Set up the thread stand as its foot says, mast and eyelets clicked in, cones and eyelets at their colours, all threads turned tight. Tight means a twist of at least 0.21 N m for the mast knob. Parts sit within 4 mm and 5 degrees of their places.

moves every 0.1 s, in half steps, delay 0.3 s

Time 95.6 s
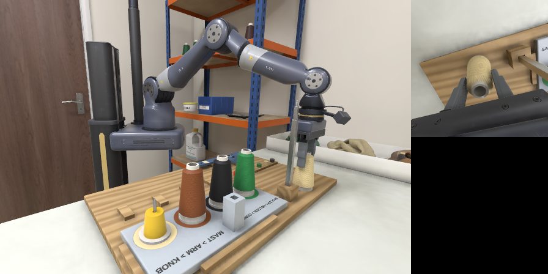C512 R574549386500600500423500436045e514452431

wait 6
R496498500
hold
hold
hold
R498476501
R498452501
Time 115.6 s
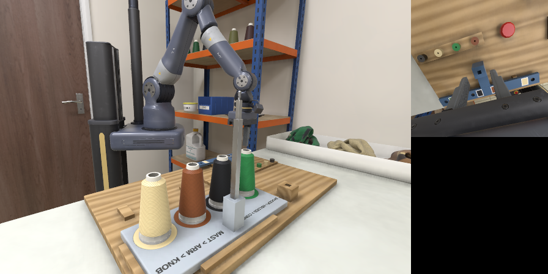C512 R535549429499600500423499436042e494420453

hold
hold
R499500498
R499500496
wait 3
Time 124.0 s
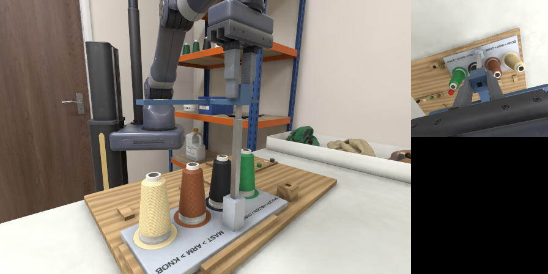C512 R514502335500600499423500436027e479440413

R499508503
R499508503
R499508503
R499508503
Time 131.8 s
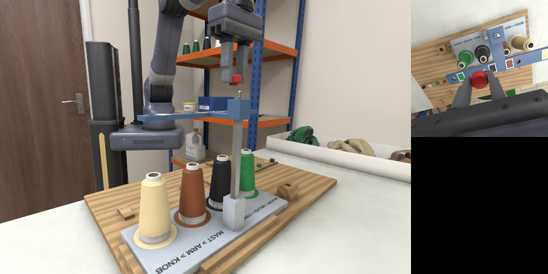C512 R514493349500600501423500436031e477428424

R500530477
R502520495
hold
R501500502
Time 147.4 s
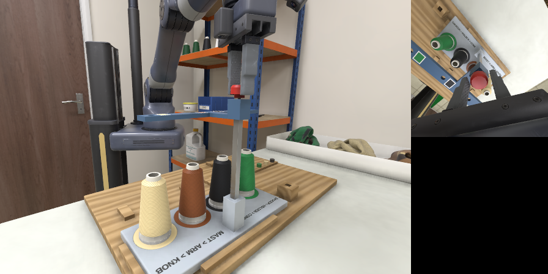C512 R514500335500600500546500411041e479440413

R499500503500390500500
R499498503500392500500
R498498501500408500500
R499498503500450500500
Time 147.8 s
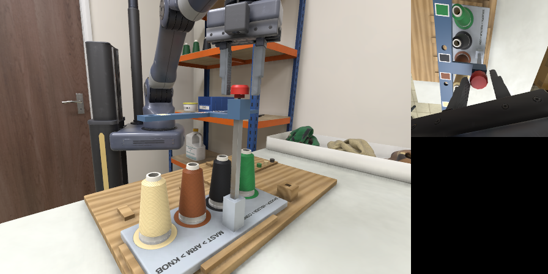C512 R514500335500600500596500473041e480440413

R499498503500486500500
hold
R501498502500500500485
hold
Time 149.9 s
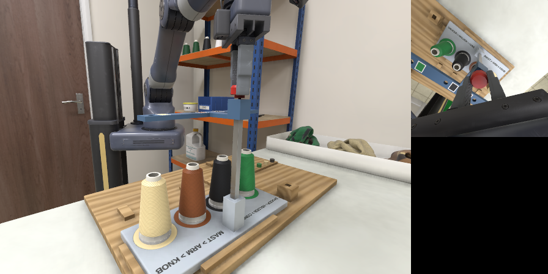C512 R514500335500600500488500401031e479440413

R502498499500610500500
R500498500500608500500
R500498500498608501500
R500498500498610501500
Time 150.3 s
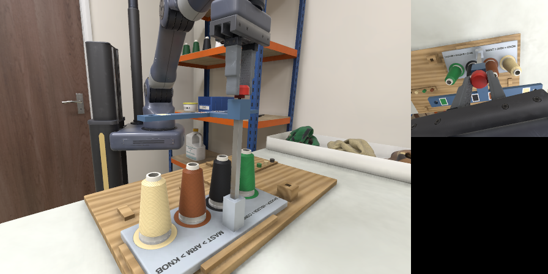C512 R514500335500600500419500441031e480441412

R500498500498608501500
R500498500498610501500
R500498500498610501500
R500498500498608501500
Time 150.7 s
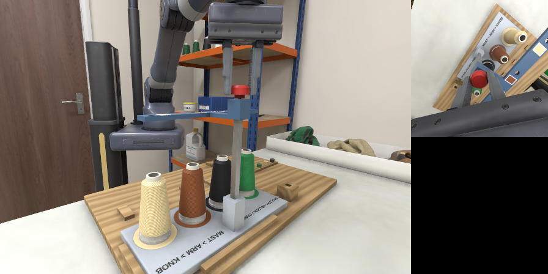C512 R514500335500600500402500519031e480440412

R498498501498608501500
R498498501500610500500
R498498501500608500500
R498498501500608500500
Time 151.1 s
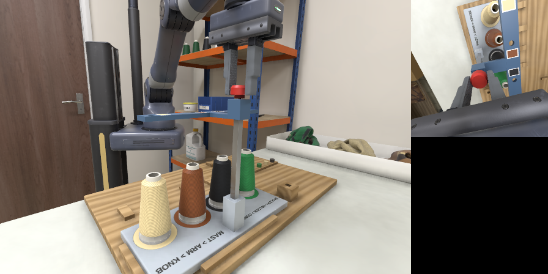C512 R514500335500600500448500585031e480440413

R498498501500608500500
R498498501500610500500
R499498503500610500500
R499498503500592500500
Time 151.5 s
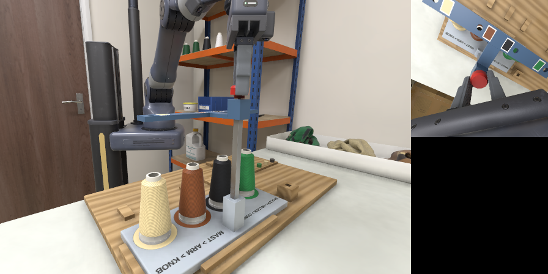C512 R514500335500600500526500596031e480441412

R499498503500550500500
hold
hold
R499498503500500500510
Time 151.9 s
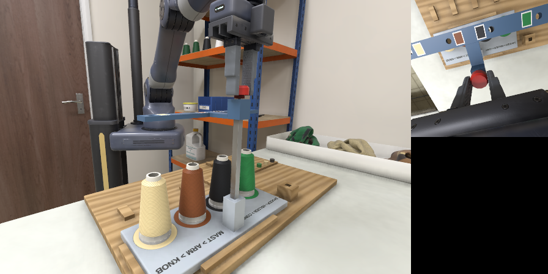C512 R514500335500600500578500563031e479440412

hold
hold
hold
R501498502500496500500
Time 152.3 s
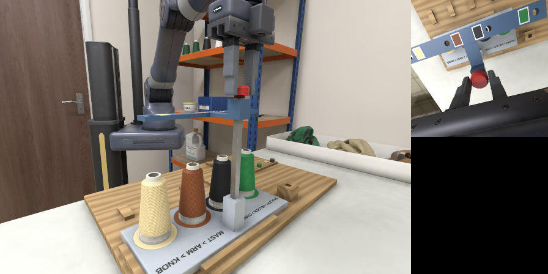C512 R514500335500600500579500562041e479440412

R499498503500464500500
R499498503500420500500
R499498503500398500500
R501498502500392500500
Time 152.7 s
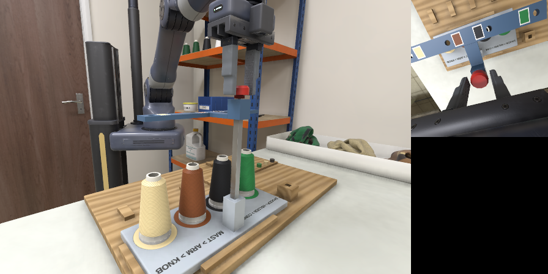C512 R514500335500600500571500571041e480441412

R501498502500390500500
R499498503500390500500
R499500503500390500500
R499498503500390500500
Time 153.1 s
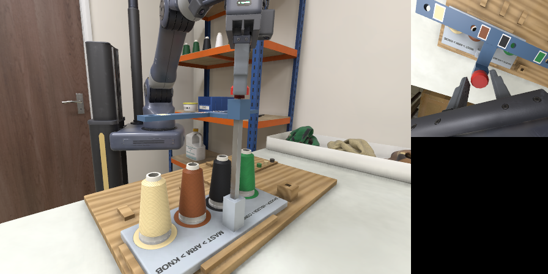C512 R514500335500600500499500600041e480441412

R499498503500392500500
R499498503500390500500
R499498503500390500500
R501498502500392500500
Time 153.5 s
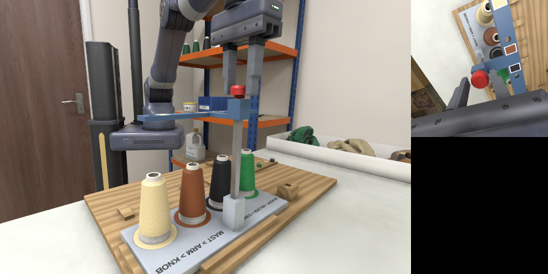C512 R514500335499600500426500568041e480441412

R501498502500392500500
R499500503500392500500
R499498503500390500500
R498498501500392500500
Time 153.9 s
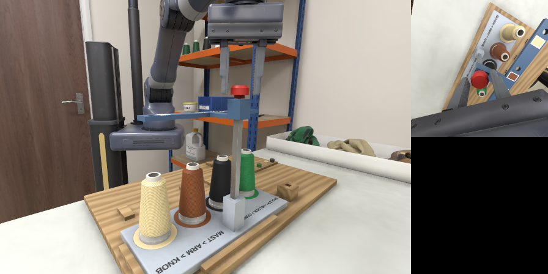C512 R514500335500600500400500492041e480440413

R499498503500392500500
R499498503500394500500
R501498502500390500500
R501500502500392500500
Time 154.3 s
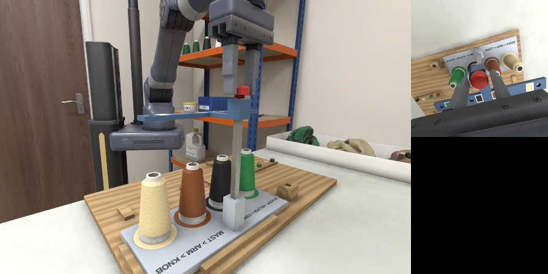C512 R514500335500600500438500421041e479440413

R499500503500390500500
R499498503500392500500
R499498503500392500500
R501498502500392500500
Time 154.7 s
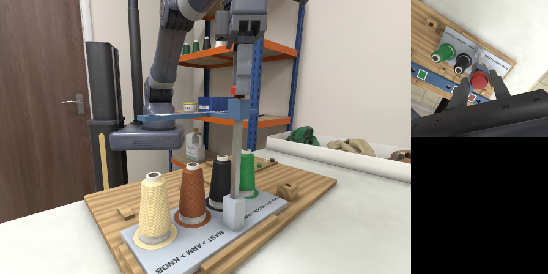C512 R514500335500600500516500401041e479440413

R501498502500392500500
R499498503500390500500
R499498503500390500500
R499498503500394500500
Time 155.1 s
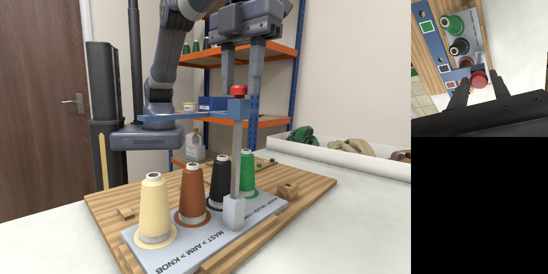C512 R514500335500600500583500444041e480441412

R499498503500430500500
R499498503499472498500
hold
R499498503498500501485
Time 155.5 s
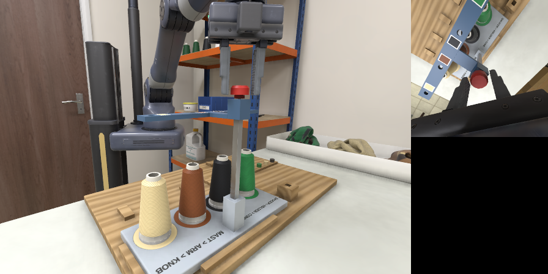C512 R514500335500600500599500512041e480441412

hold
R501498502500500500500
hold
R501500502500504500500
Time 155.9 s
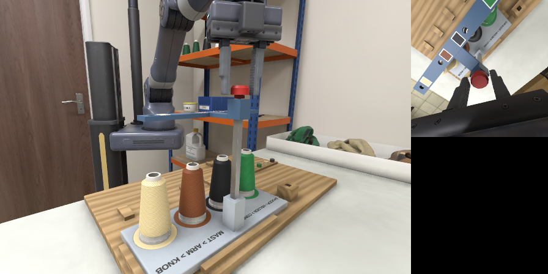C512 R514500335500600499599500515032e479440413

R501500502500538500494
R500500500500580500500
R500500500500602500500
R499500503500606500500
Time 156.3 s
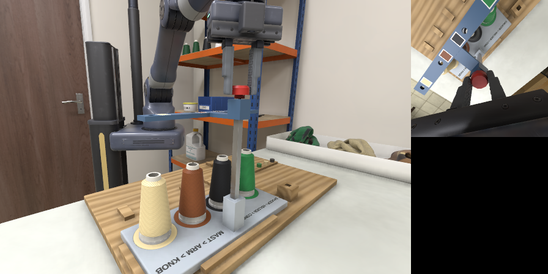C512 R514500335500600500600500503031e480440413

R501500502500610500500
R500500500500610500500
R500498500500608500500
R501498502500608500500
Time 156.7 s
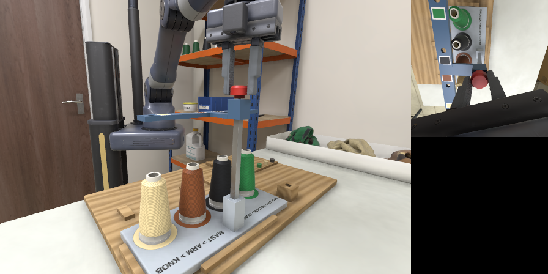C512 R514500335500600500572500430031e480440412

R499498503500610500500
R501498502500610500500
R500498500500610500500
R501498502498610501500
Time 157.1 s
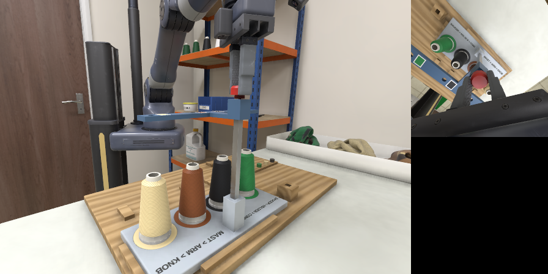C512 R514500335500600500498500400031e480441412

R499498503498608501500
R498498501500608500500
R500498500500608500500
R501498502498608501500
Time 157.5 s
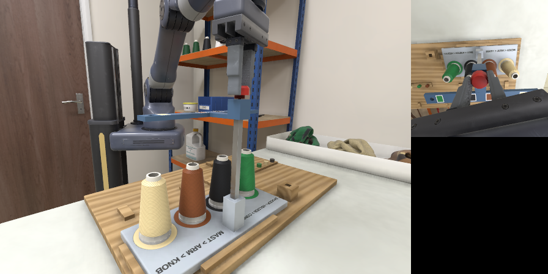C512 R514500335500600500425500433031e480440413

R501498502498608501500
R500498500498610501500
R498498501500610500500
R499498503500608500500
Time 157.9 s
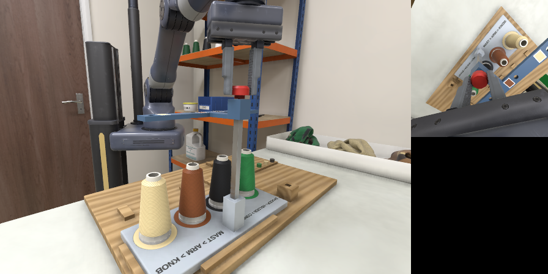C512 R514500335500600500400500509031e480440412

R501498502500610500500
R501498502500608500500
R501498502500610500500
R501498502500608500500
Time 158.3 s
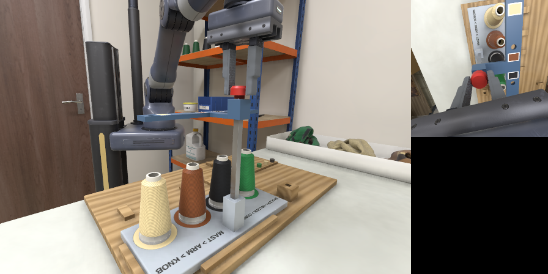C512 R514500335500600500439500579031e479440412

R501498502500610500500
R501498502500610500500
R501498502500608500500
R500498500500604500500
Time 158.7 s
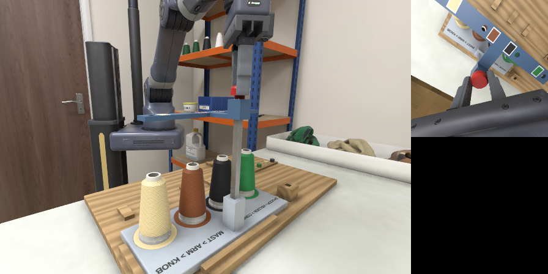C512 R514500335500600500517500599031e479440412

R500498500500572500500
R501498502500530500500
hold
hold
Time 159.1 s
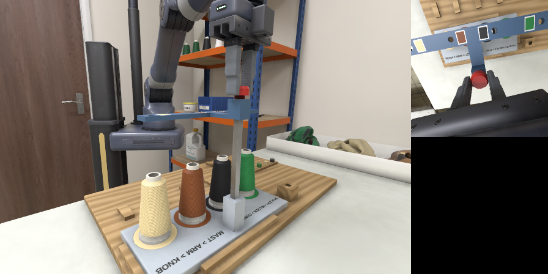C512 R514500335500600500577500564031e480441412

R500498500500498500510
hold
R499498503
hold
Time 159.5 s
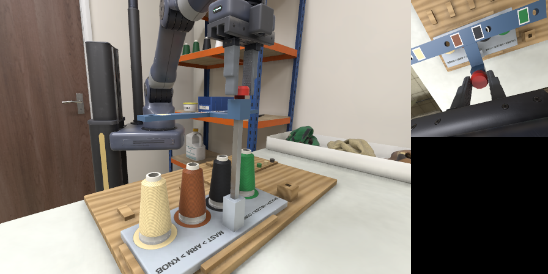C512 R514500335500600500579500562036e480441412

R499498503500484500500
R499498503500442500500
R499500503500406500500
R499498503500394500500
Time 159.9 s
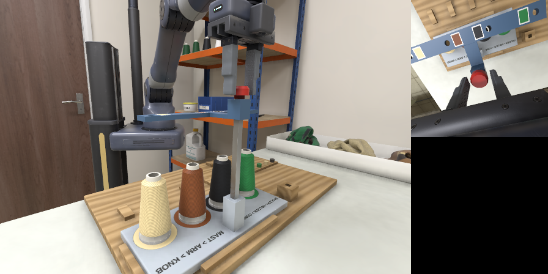C512 R514500335500600500575500566041e480441412

R499498503500392500500
R499498503500392500500
R499498503500392500500
R501498502500392500500
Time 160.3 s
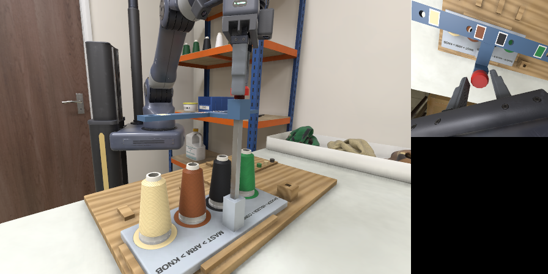C512 R514500335500600500509500600041e480441412

R501498502500390500500
R499500503500390500500
R499498503500394500500
R499498503500392500500
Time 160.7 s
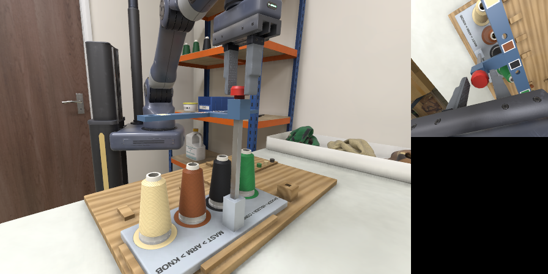C512 R514500335500600500433500574041e480441412

R499498503500390500500
R499498503500390500500
R501498502500390500500
R501500502500392500500
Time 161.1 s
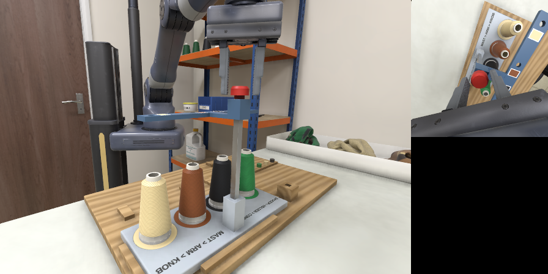C512 R514500335500600499400500502041e479440413

R499500503500390500500
R498498501500394500500
R498498501500392500500
R501498502500390500500
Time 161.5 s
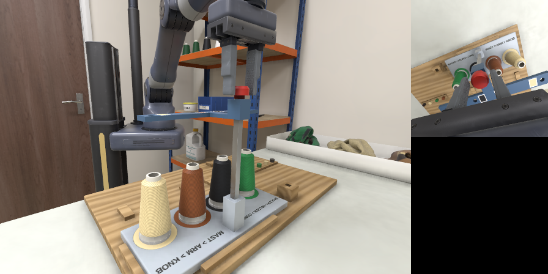C512 R514500335500600500431500428041e479440413

R501498502500392500500
R499498503500392500500
R499498503500392500500
R499498503500392500500
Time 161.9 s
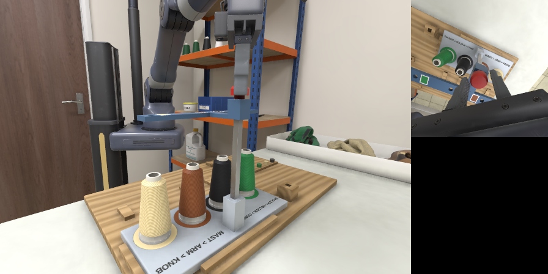C512 R514500335500600500506500400041e480441412

R499498503498392501500
R499498503498392501500
R501498504500390500500
R501500502500390500500
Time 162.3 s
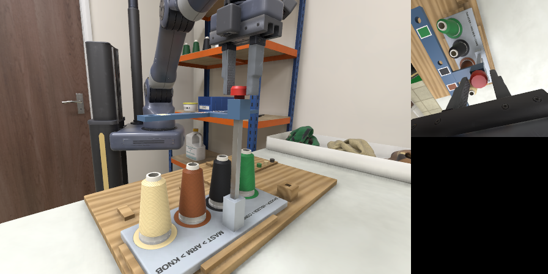C512 R514500335500600500577500436041e479440412

R499498503500408500500
R499498503500450500500
hold
hold
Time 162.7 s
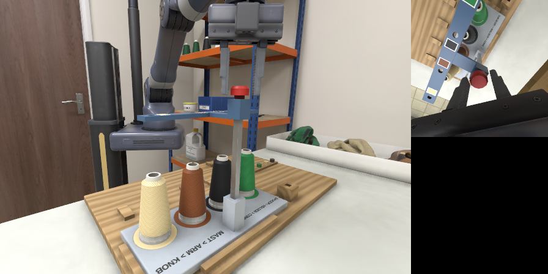C512 R514500335500600500600500509041e480440413

R499498503500500500485
hold
hold
hold
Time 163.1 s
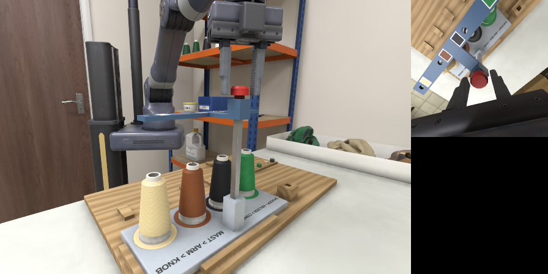C512 R514500335500600500599500515039e480440412

R501498502500518500500
R501498502500560500495
R499498503500594500500
R499498503500606500500
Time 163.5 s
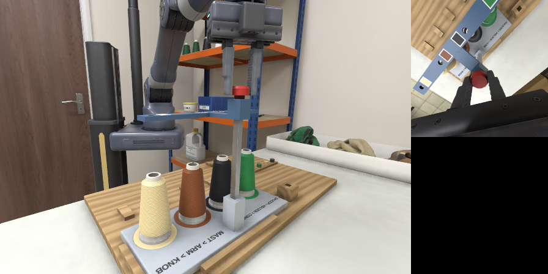C512 R514500335500600500600500509031e480441412

R501498502500606500500
R501498502498610501500
R501498502498610501500
R501498502500608500500
